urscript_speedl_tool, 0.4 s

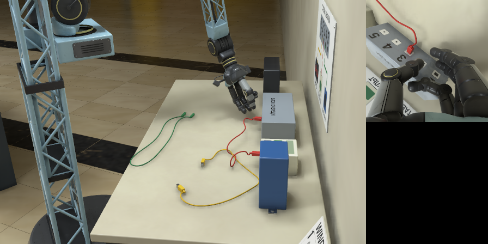R 237 723 1751, 39 81 -44, -14 53 84, 25, tips 0 -19 176, 30 15 178, 0 30 178, -30 -27 135. Base. Camera 1579, -2 41 91, 100 5 0

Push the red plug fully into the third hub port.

speedl(in_tool([0.000, 0.014, -0.030, -0.62, -0.19, 0.43]), a=5)
rq_move(212)
set_thumb([0.000, 0.000, 0.000])
set_index([0.000, 0.000, 0.000])
set_middle([0.000, 0.000, 0.000])
set_ring([0.000, 0.000, 0.000])
set_base([0.000, 0.000, 0.000])
